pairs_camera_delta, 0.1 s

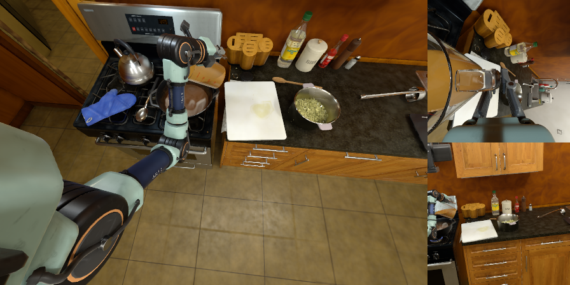R 21 -344 549, 53 -43 73, 62 -39 -68, 10. Base. Head 96 68. Camera 680, 0 -37 -93

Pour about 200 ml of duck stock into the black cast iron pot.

position x=-3 y=-1 z=-2 rotation rx=+0.5 ry=+0.9 rz=-0.4 grip=-10 | base forward=+0 left=+0 turn_left=+0.0 | head pan=-0.1 tilt=+0.0
